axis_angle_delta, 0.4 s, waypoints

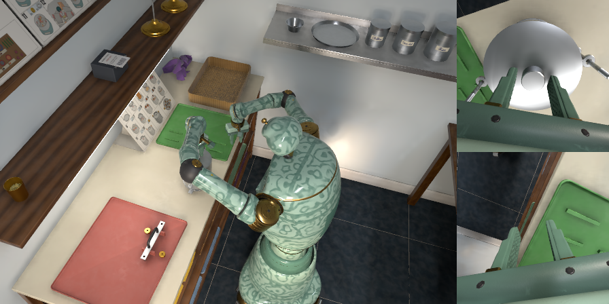R 446 -242 93, 0 1 -100, 68 74 1, 38. L 528 14 179, 0 1 -100, 30 95 1, 45. Base. Camera -116 998 1556, 29 -59 -75, -88 -47 4

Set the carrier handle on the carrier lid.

right position: 0.0 0.0 0.0
left position: 0.9 4.9 4.2; rotation: 0.00 -0.01 1.00 6.0; gripper: 9.3
base: 0.0 0.0 0.0
